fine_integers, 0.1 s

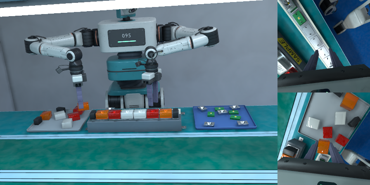R 385 -239 86, 0 -1 -100, -97 -26 0, 45. L 344 131 65, 1 -1 -100, -89 46 -1, 44. Base. Camera 1877 176 659, -94 -7 -33, -5 100 -7
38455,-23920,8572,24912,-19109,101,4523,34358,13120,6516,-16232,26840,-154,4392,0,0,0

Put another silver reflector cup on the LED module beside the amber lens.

36935,-19456,8672,23995,-20306,-22,3522,34296,18482,6416,-14440,27842,-22,4392,-18,-2,1
